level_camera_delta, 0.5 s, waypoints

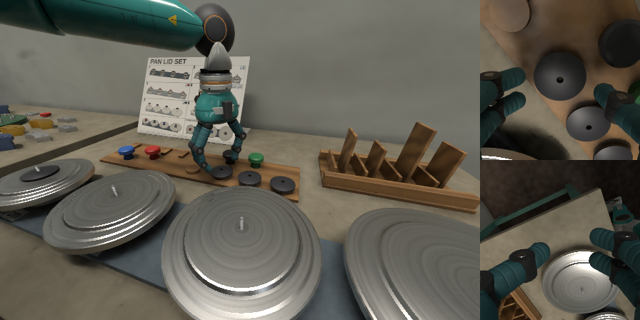R 470 -47 -46, 0 100 0, -64 0 -77, 33, tips 0 -17 145, 12 33 146, -12 33 146. L -44 189 347, 0 100 1, 80 -1 60, 58, tips 0 38 146, 12 -37 147, -12 -38 146. Base. Head 19 29. Camera 234, 0 48 87, 100 0 0

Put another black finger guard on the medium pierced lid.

R500500500i500501500m500500500 L500525501500500500499t500498500i500502500m500502500 B500500500 E499500
